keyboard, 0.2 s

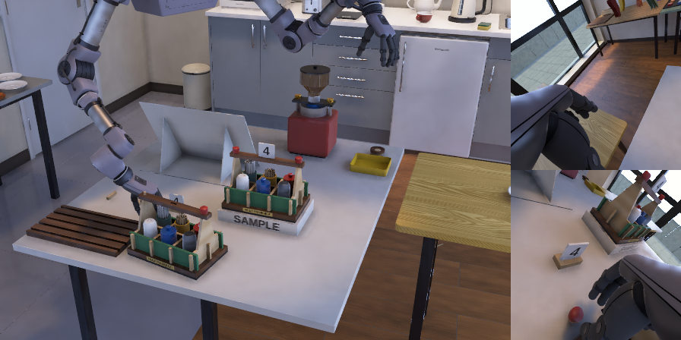R -348 915 1561, 1 100 0, 99 -1 15, 32, tips 15 23 125, 23 70 126, 5 70 125, -11 40 66, -27 38 59. L 373 488 1796, -17 98 -5, -59 -7 81, 96, tips 15 12 123, 26 -105 124, 5 -106 125, -16 -106 122, -40 -102 103. Base. Camera 966, 0 44 90, 100 1 0

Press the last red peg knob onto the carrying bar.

R> d1 f2
